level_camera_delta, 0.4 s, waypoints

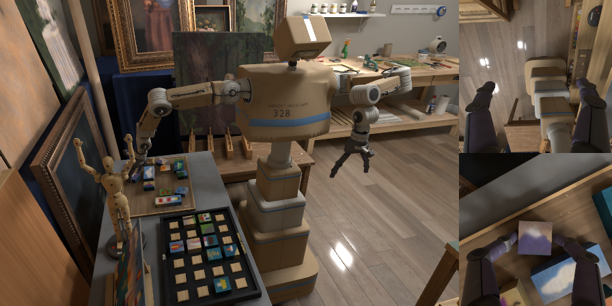R -478 876 1245, -36 93 11, 29 0 96, 56, tips 0 -37 146, 0 36 147. L 475 625 939, 0 100 0, -97 0 -25, 126, tips 0 75 146, 0 -74 147. Base. Camera 1648, 1 50 86, 100 -2 0

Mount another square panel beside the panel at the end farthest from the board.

R500501500500500500490t500505500i500495500 L500500500500500500500 B500500500
